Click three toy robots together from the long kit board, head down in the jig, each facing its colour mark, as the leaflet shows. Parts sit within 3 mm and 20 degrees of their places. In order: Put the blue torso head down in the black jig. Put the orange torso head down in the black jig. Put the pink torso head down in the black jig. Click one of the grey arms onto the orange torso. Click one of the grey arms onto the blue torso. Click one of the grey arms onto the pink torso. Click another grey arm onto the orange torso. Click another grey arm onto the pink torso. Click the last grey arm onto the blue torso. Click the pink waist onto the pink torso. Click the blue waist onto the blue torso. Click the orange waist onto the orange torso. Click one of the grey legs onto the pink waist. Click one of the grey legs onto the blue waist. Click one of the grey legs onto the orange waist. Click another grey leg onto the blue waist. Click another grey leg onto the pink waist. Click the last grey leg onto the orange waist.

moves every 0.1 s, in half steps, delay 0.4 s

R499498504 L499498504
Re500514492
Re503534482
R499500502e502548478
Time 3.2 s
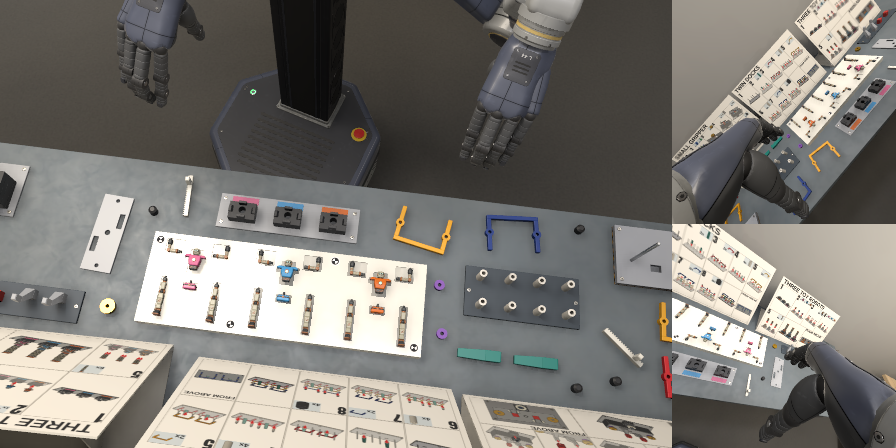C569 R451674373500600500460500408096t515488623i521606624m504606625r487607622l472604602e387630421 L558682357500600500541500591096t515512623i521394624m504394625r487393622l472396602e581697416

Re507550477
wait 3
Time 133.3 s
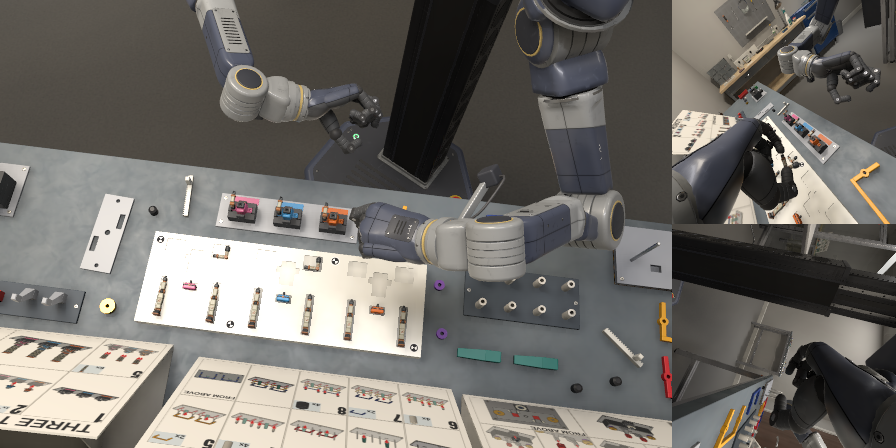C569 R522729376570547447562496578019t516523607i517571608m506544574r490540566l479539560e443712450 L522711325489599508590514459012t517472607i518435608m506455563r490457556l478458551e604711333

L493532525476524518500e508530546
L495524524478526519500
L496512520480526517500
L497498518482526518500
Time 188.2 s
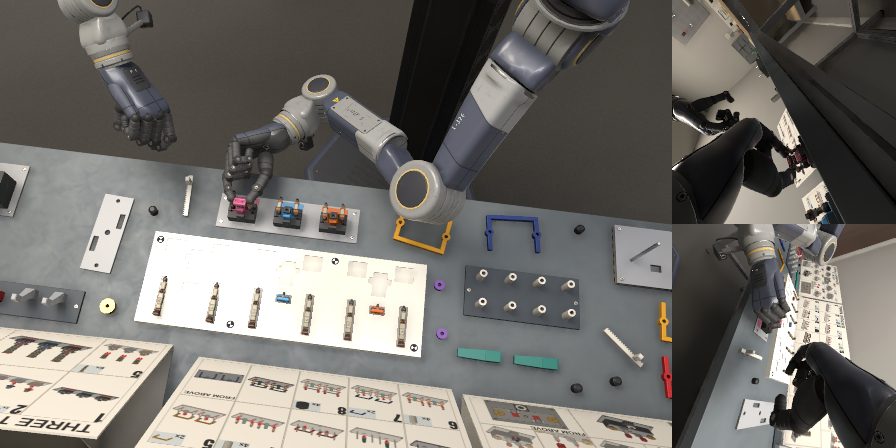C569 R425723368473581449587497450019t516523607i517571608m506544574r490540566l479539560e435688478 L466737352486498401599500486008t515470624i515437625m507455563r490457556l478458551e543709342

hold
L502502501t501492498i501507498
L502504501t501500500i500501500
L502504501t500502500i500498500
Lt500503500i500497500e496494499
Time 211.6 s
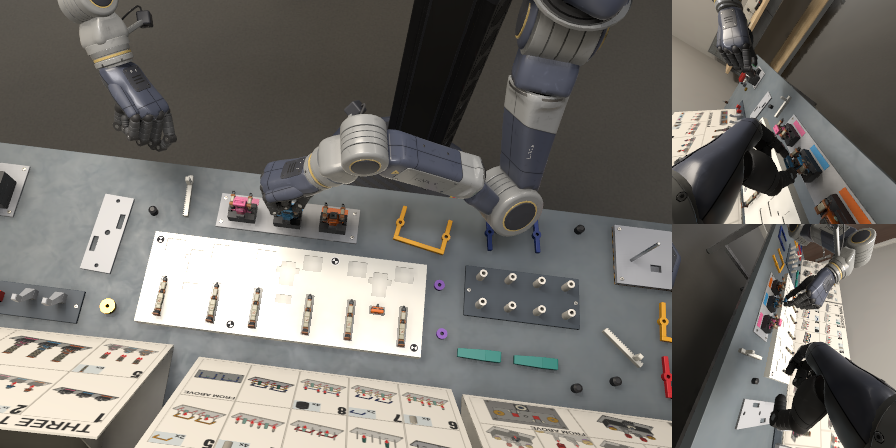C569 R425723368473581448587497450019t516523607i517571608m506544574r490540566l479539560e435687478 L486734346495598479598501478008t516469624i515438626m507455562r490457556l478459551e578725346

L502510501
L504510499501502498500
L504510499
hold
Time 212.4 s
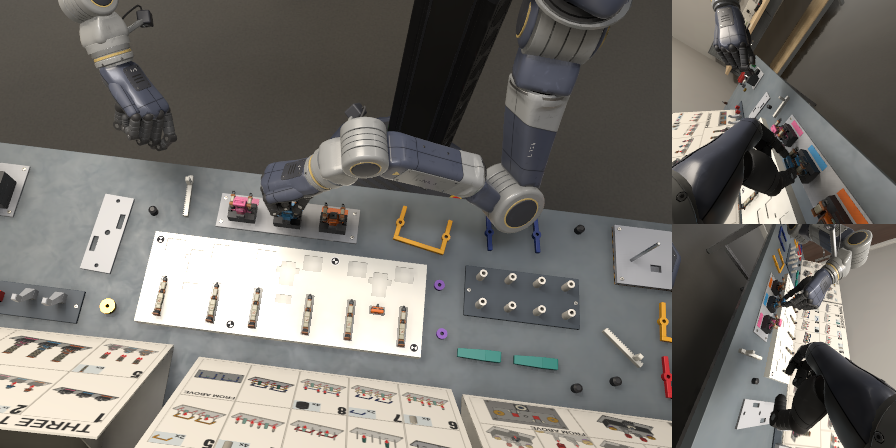C569 R425723368473581448587497450019t516523607i517571608m506544574r490540566l479539560e435687478 L486735347494598479597501477008t516470624i515438626m507455562r490457556l478459551e579726347

L502494499
L502492499t500483495
L504494501
hold
hold
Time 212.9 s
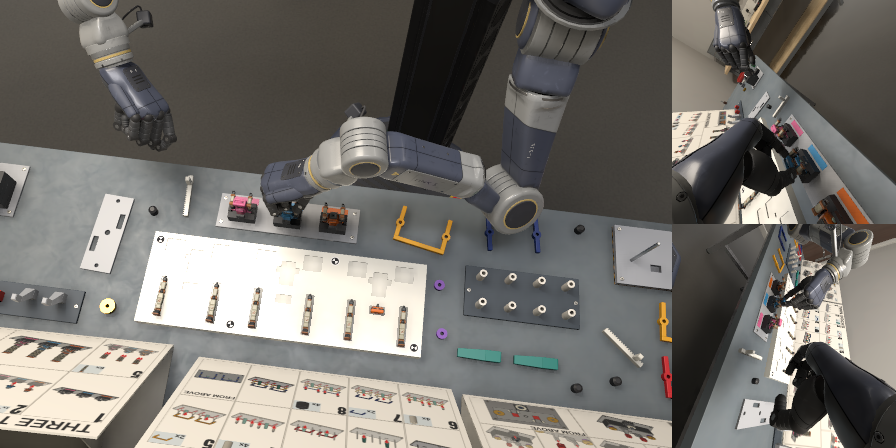C569 R425723368473581448587497450019t516523607i517571608m506544574r490540566l479539560e435687478 L486735347495598479597500477008t516470624i515438626m507455562r490457556l478459551e579726347

hold
hold
L502494501
L502490501
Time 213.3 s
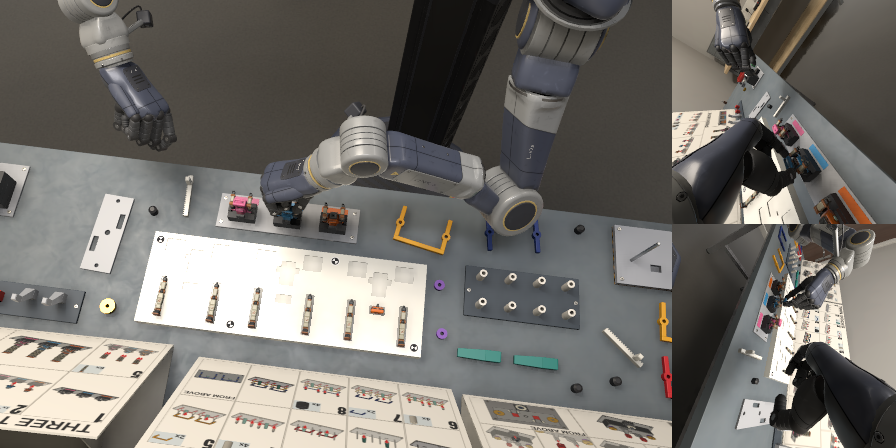C569 R425723368473581448587497450019t516523607i517571608m506544574r490540566l479539560e435687478 L486734346495598479597500477008t515470624i515438626m507455562r490457556l478459551e578725346

hold
hold
L504498501
hold
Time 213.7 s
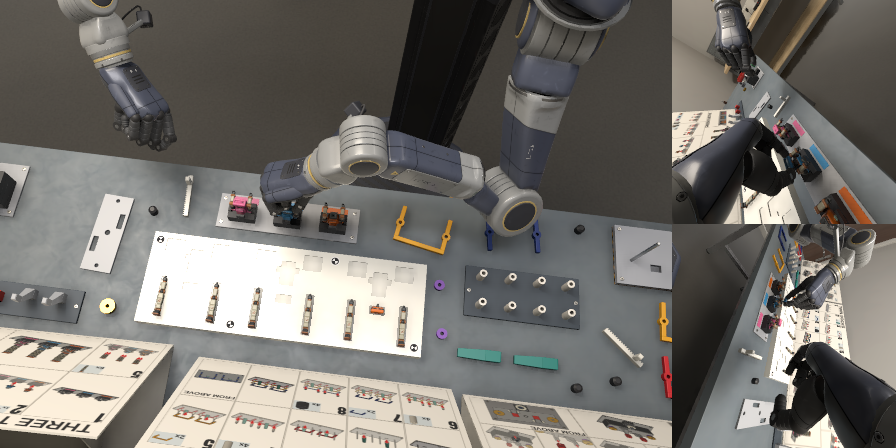C569 R425723368473581448587497450019t516523607i517571608m506544574r490540566l479539560e435687478 L486734346495598479597500477008t514470624i515438626m507455562r490457556l478459551e578725346

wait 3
L502500501501494502500
L502500501503488503500
L501500502503486503500
L501500502501488502500
L502502501499492502500
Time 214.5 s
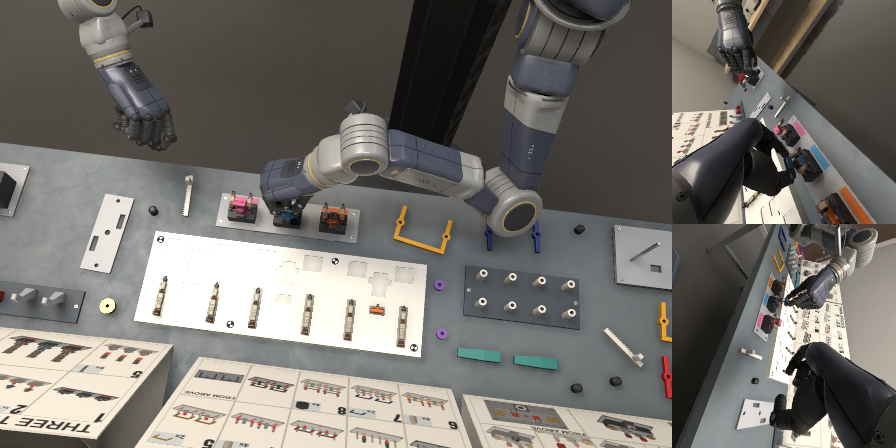C569 R425723368473581448587497450019t516523607i517571608m506544574r490540566l479539560e435687478 L486733346495598479597500477008t514470624i515438626m507455562r490457556l478459551e578725345

L504504501
L504504501
L502504501
L502506501
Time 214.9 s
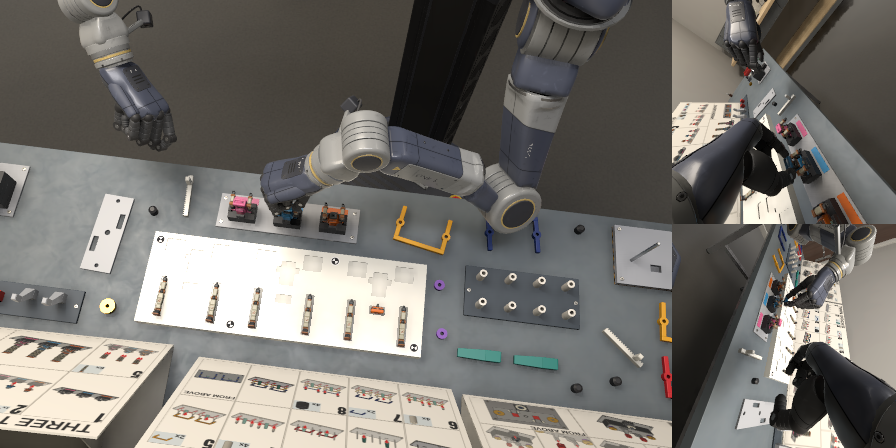C569 R425723368473581448587497450019t516523607i517571608m506544574r490540566l479539560e435687478 L486733347495598481599502486008t514470624i515438626m507455562r490457556l478459551e578726348

L504506501
L504508501
L502510501
L502510499
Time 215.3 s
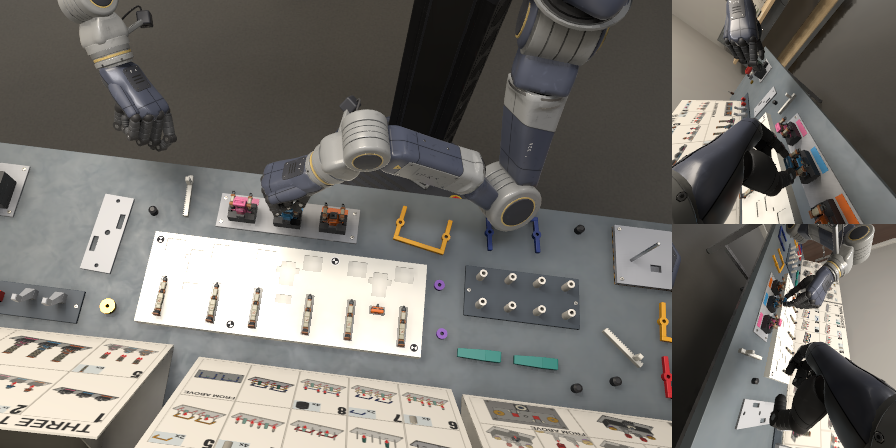C569 R425723368473581448587497450019t516523607i517571608m506544574r490540566l479539560e435687478 L486734347495598481599503488008t514470624i515438626m507455562r490457556l478459551e578727349

hold
L502510499
hold
L504510499
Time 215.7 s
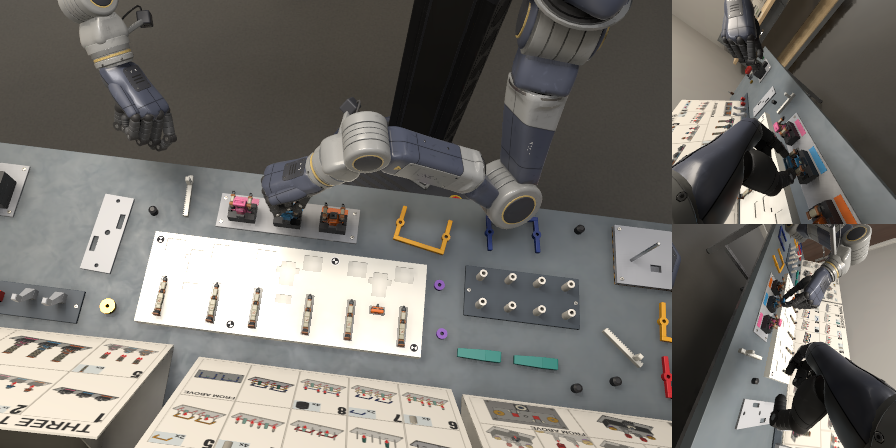C569 R425723368473581448587497450019t516523607i517571608m506544574r490540566l479539560e435687478 L486735347494598480599503488008t514470624i515438626m507455562r490457556l478459551e579727350

hold
hold
L504506499
L504498499
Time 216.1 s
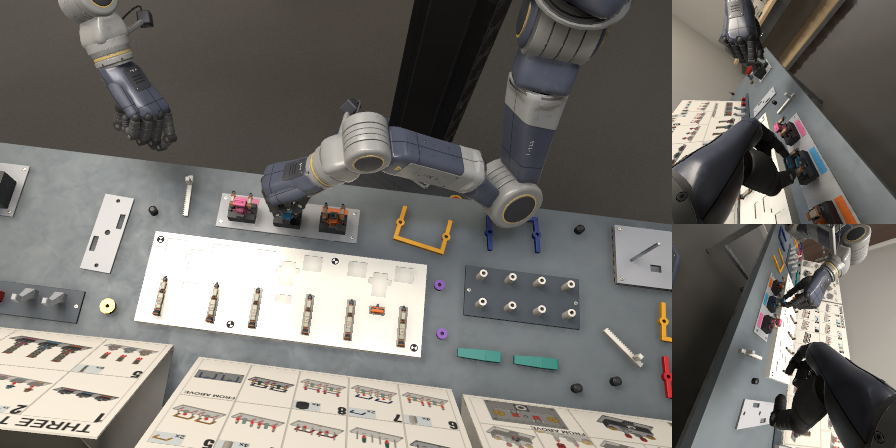C569 R425723368473581448587497450019t516523607i517571608m506544574r490540566l479539560e435687478 L486735347494598480599504488008t514470624i515438626m507455562r490457556l478459551e579727350

L504494499501500498500
L502492499
hold
hold
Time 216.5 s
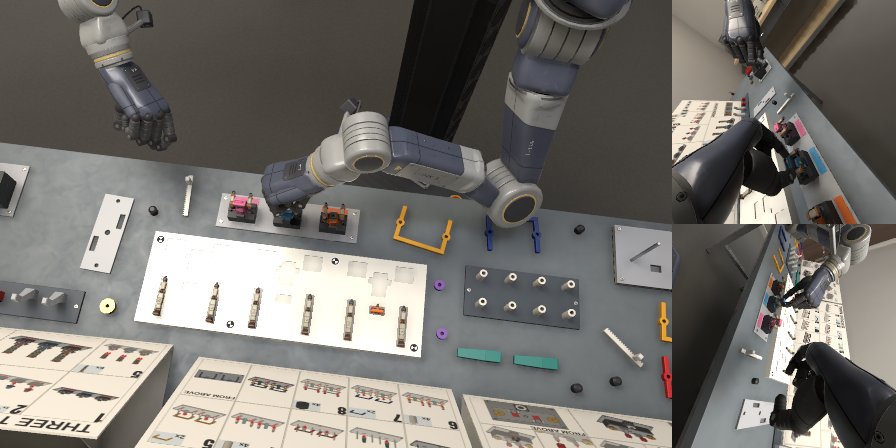C569 R425723368473581448587497450019t516523607i517571608m506544574r490540566l479539560e435687478 L486735347494598480599503488008t514470624i515438626m507455562r490457556l478459551e579727350

L504498501
hold
hold
hold
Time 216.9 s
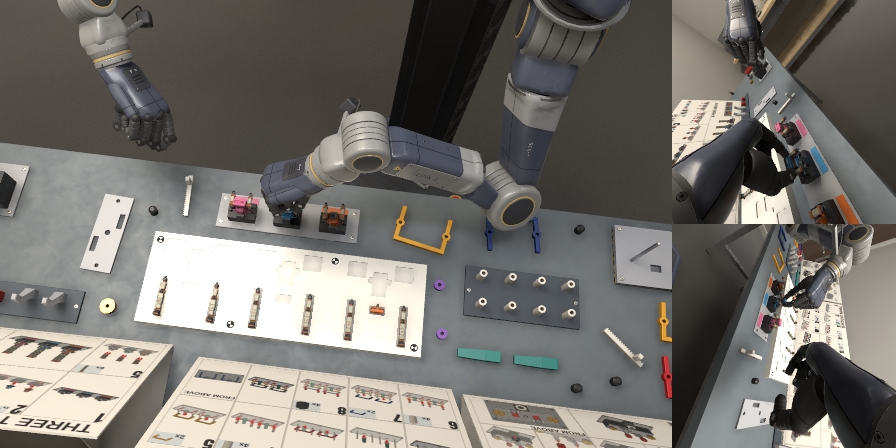C569 R425723368473581448587497450019t516523607i517571608m506544574r490540566l479539560e435687478 L486734347495598481599503488008t514470624i515438626m507455562r490457556l478459551e578727349

hold
Lt503484495i503517494
L504502501t501492498i501508498
L504506501t500501500i500499500
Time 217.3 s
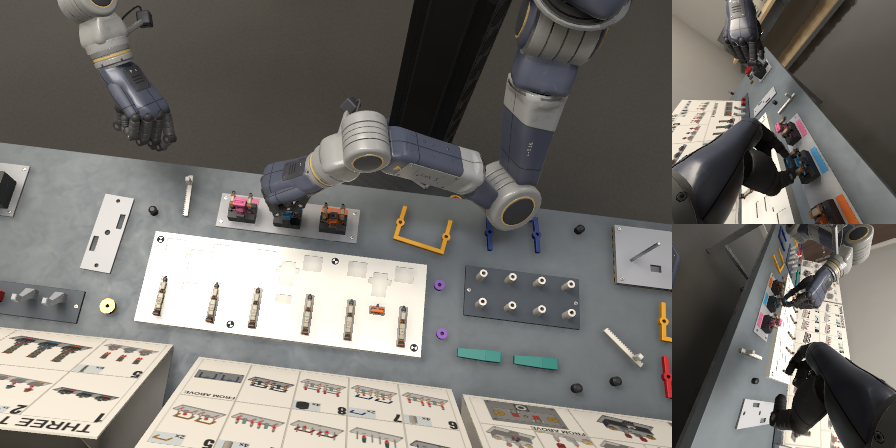C569 R425723368473581448587497450019t516523607i517571608m506544574r490540566l479539560e435687478 L486734347495598481599503488008t514470624i515438626m507455562r490457556l478459551e578727349

L502506501t500502500i500498500
Lt500503500i500497500
Lt500504500i500497500
Lt500505500i500495500m500501503r500501502l500501502
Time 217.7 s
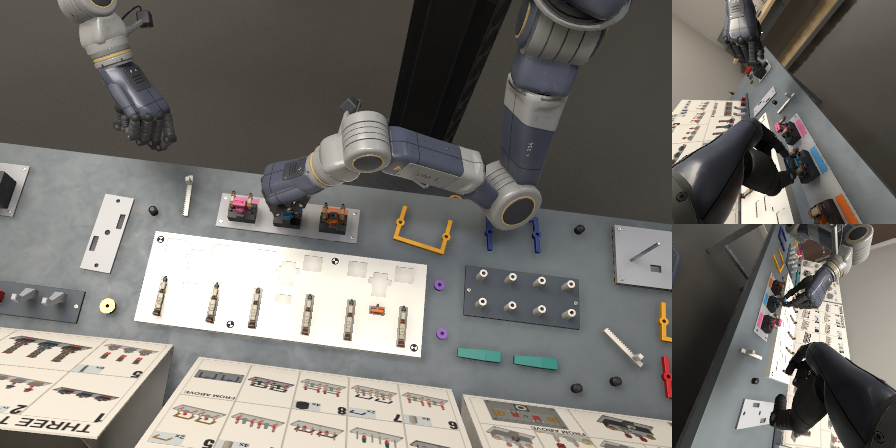C569 R425723368473581448587497450019t516523607i517571608m506544574r490540566l479539560e435687478 L486735347495598481599503488009t515470624i515437626m507455562r490457556l478459551e579727349

L504498501t500502500i500497500m500501504r500501503l501503503
L504494501m500500507r500502507l501502505
L503484503m500500506r500500505l500501503
L503474505m499500506r500501503l500500502
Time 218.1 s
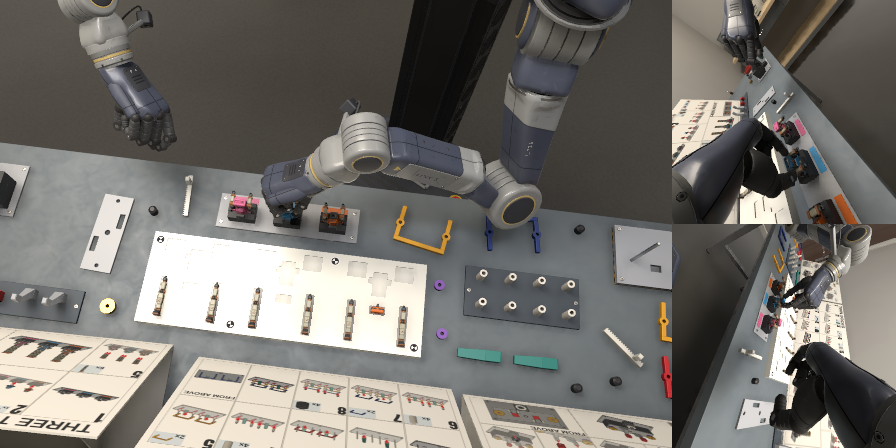C569 R425723368473581448587497450019t516523607i517571608m506544574r490540566l479539560e435687478 L486735347495598481599503488014t515474624i515434626m507455563r490457556l478459551e579727350

L505462505m499500505r500500502l500500502
L506458502499500502500m500500503r500500502e487482467
L512474479498504508500m500500502r500500502e512494487
L522494452499510512500r500500502l501500502
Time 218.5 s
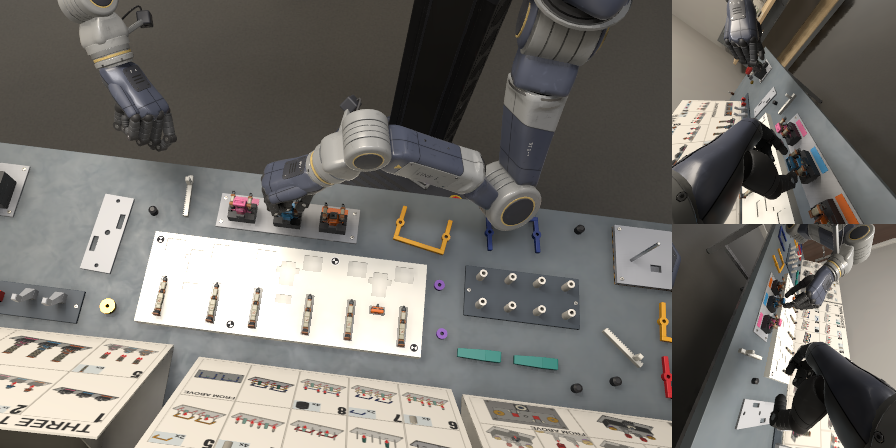C569 R425723368473581448587497450019t516523607i517571608m506544574r490540566l479539560e435687478 L486733347495598481599503488016t515475624i515431626m507456570r490459562l478461556e578727349

L530506430505514518500r500500502
L534512418514516523500r500500502
L533512422523516521500l500500501
L531512434527514516500
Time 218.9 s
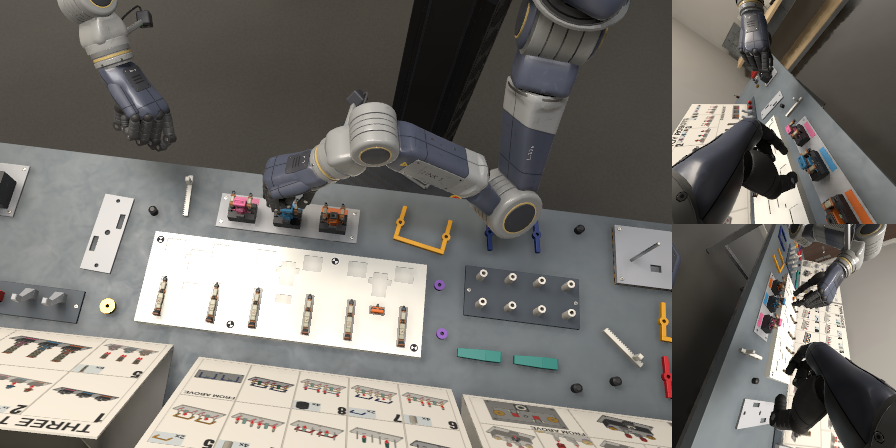C569 R425723368473581448587497450019t516523607i517571608m506544574r490540566l479539560e435687478 L488727344491598480599506485016t515475624i515431626m506457574r490459564l478461558e577724344

L532510445531510509500
L537506450534508504500
L538500453534506497500
L538494453534502491500
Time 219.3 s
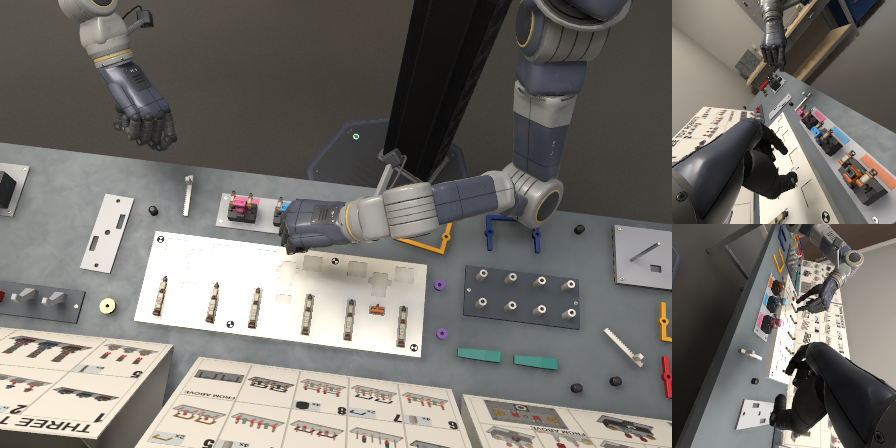C569 R425723368473581448587497450019t516523607i517571608m506544574r490540566l479539560e435687478 L494729328475597494594523476016t515475624i515431626m506457574r490459566l479461559e588727350

L538490455532500484500
L535490456529498479500
L537494459526498476500
L542504462524498474500e502460455
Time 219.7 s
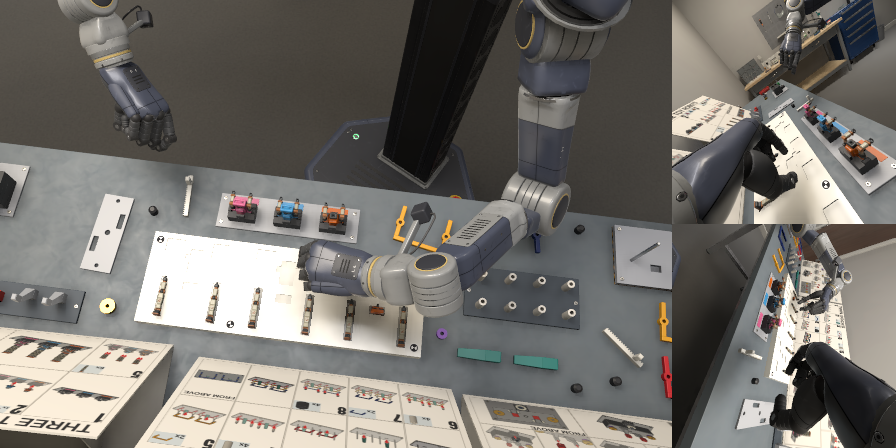C569 R425723368473581448587497450019t516523607i517571608m506544574r490540566l479539560e435687478 L501730318474595520593530478016t515475624i515431626m506457574r490459566l479461560e590724345

L549514466524498474500
L554522470524498476500
L550524477521498479500
L540522482515500484500
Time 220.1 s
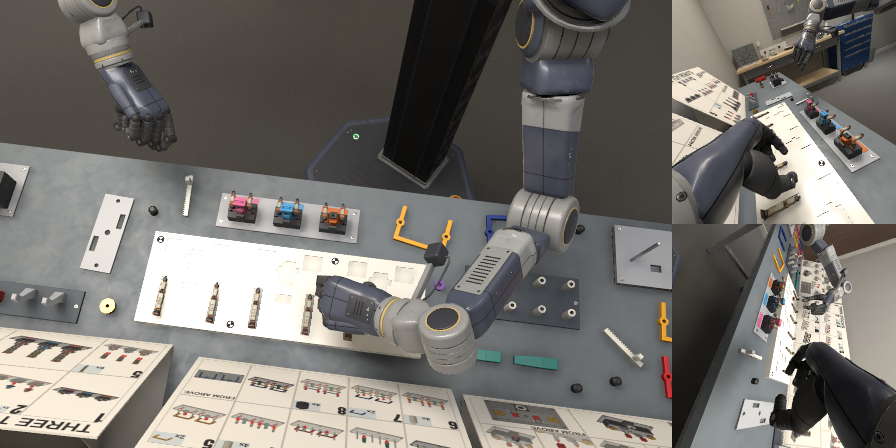C569 R425723368473581448587497450019t516523607i517571608m506544574r490540566l479539560e435687478 L510729309489591540597519485016t515475624i515431626m506457574r490459566l479461560e589716334

L528518489509500490500
L518512495506500493500
L513506498
L506502500501500498500
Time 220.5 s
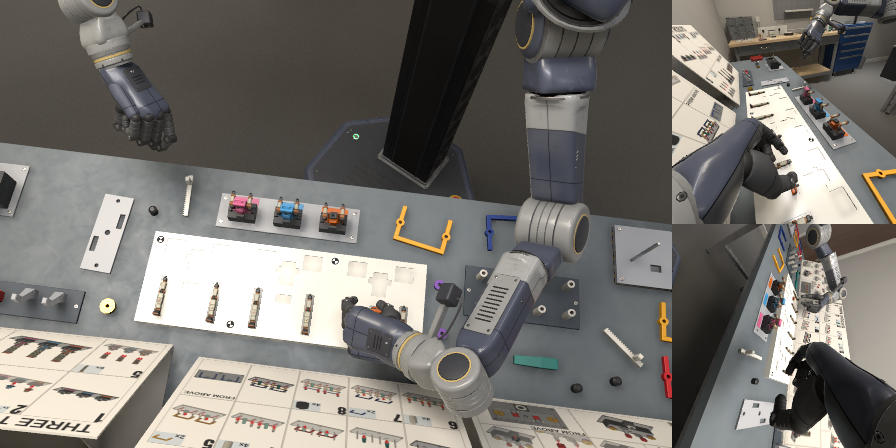C569 R425723368473581449587498450019t516523607i517571608m506544574r490540566l479539560e435688478 L521734303503583555599504488016t515475624i515431626m506457574r490459566l479461560e590710328

hold
hold
hold
hold
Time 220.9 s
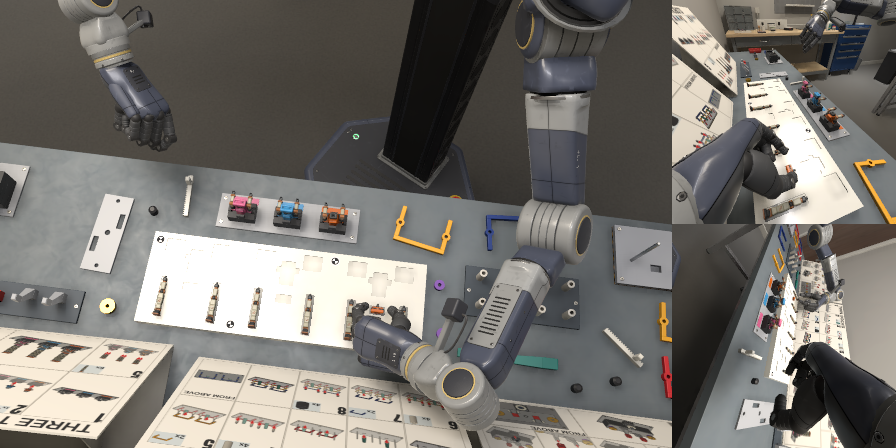C569 R425723368473581449587498450019t516523607i517571608m506544574r490540566l479539560e435688478 L524736301507581558599500488016t515475624i515431626m506457574r490459566l479461560e590709327

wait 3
L499504502500502500500
L499510502502502501500
L501522502
L501530502
L501528502
L501518502
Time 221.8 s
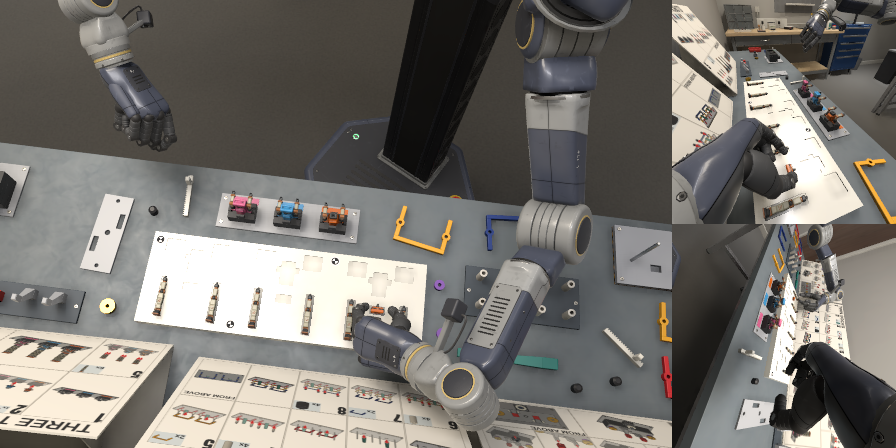C569 R425723368473581449587498450019t516523607i517571608m506544574r490540566l479539560e435688478 L524736302507581558599500488016t515475624i515431626m506457574r490459566l479461560e590709327

L501510502
L502504501
hold
hold
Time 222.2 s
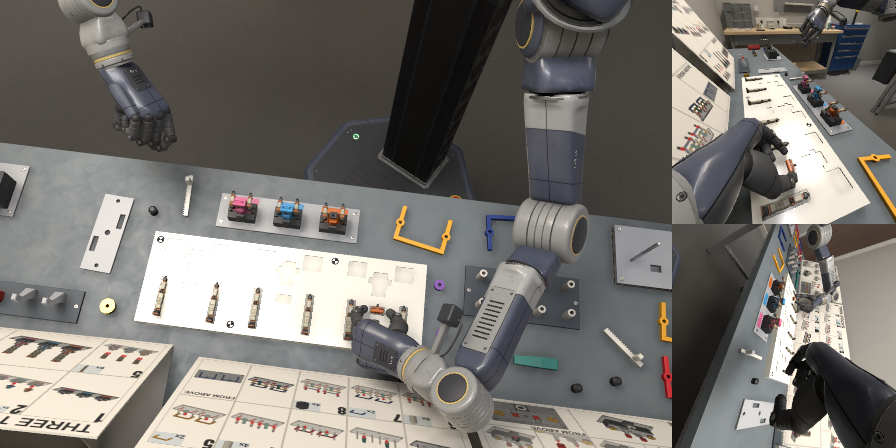C569 R425723368473581449587498450019t516523607i517571608m506544574r490540566l479539560e435688478 L524742302507580559599500487016t515475624i515431626m506457574r490459566l479461560e589710328

Lt500496500i500506499
L501500502t500495500i500507499
hold
Lt500495500i500505500
Lt500497499i500503499
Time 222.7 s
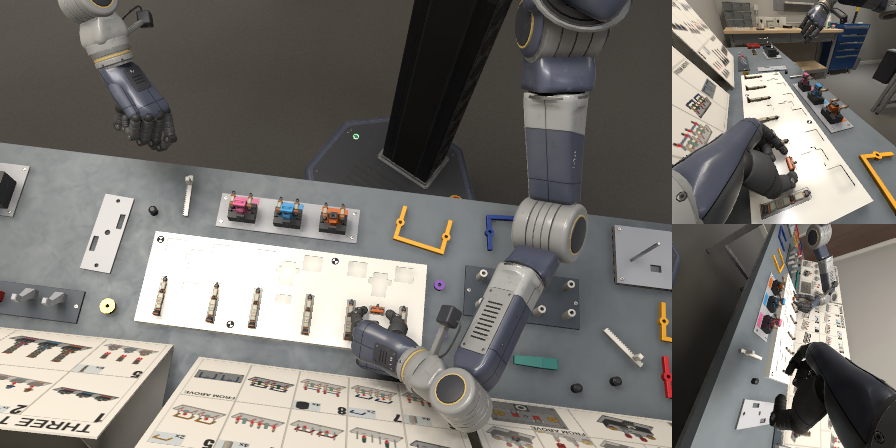C569 R425723368473581449587497450019t516523607i517571608m506544574r490540566l479539560e435688478 L524743302508580559599500487016t515475624i515431626m506457574r490459566l479461560e589710328

Lt500491497i501509497m500500498r500500498l500499498
Lt501484495i502514495m500500497r500500497l501500497
L499498502t501488497i502510497l501499497
L500494500t500493499i501505499m500500497r500500497l501499497
L502486501m500500497r500500497
